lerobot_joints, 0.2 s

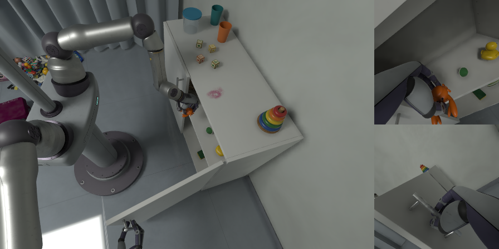R joints 71 73 70 -134 -89 101, 344 -466 669, -12 98 -17, 99 12 0, 7, tips 17 40 137, 23 63 138, 6 63 138, -13 63 133. L joints 1 70 104 -139 43 153, 614 139 611, 3 -4 -100, -92 -39 -2, 37, tips 16 -20 137, 25 -75 138, 6 -74 138, -13 -68 134. Camera 510 -462 1551, 8 47 -88, 100 -2 8
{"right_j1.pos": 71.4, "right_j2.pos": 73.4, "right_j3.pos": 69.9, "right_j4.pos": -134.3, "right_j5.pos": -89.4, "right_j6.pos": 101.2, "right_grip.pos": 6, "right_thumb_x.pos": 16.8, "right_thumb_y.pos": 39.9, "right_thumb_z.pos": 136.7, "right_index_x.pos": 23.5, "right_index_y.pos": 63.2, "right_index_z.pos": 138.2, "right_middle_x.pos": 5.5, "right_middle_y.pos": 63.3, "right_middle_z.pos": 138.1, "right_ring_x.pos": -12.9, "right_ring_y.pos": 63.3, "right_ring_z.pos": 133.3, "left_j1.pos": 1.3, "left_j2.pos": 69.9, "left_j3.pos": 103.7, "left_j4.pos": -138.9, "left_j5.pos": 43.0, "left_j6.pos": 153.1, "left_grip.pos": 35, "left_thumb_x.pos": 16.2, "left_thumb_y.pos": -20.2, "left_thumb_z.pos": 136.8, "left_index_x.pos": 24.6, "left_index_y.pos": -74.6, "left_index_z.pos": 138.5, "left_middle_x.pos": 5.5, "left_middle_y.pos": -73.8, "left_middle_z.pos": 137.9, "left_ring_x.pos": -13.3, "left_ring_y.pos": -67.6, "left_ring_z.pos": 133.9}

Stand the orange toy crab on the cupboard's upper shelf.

{"right_j1.pos": 71.4, "right_j2.pos": 73.4, "right_j3.pos": 69.9, "right_j4.pos": -134.3, "right_j5.pos": -89.5, "right_j6.pos": 101.1, "right_grip.pos": 6, "right_thumb_x.pos": 16.9, "right_thumb_y.pos": 39.9, "right_thumb_z.pos": 136.7, "right_index_x.pos": 23.4, "right_index_y.pos": 63.1, "right_index_z.pos": 138.4, "right_middle_x.pos": 5.5, "right_middle_y.pos": 63.2, "right_middle_z.pos": 138.2, "right_ring_x.pos": -13.3, "right_ring_y.pos": 63.6, "right_ring_z.pos": 134.0, "left_j1.pos": 2.6, "left_j2.pos": 76.9, "left_j3.pos": 91.9, "left_j4.pos": -135.8, "left_j5.pos": 40.0, "left_j6.pos": 148.3, "left_grip.pos": 21, "left_thumb_x.pos": 17.1, "left_thumb_y.pos": -37.4, "left_thumb_z.pos": 134.0, "left_index_x.pos": 23.6, "left_index_y.pos": -62.7, "left_index_z.pos": 135.5, "left_middle_x.pos": 5.5, "left_middle_y.pos": -68.0, "left_middle_z.pos": 136.0, "left_ring_x.pos": -13.4, "left_ring_y.pos": -67.5, "left_ring_z.pos": 133.9}
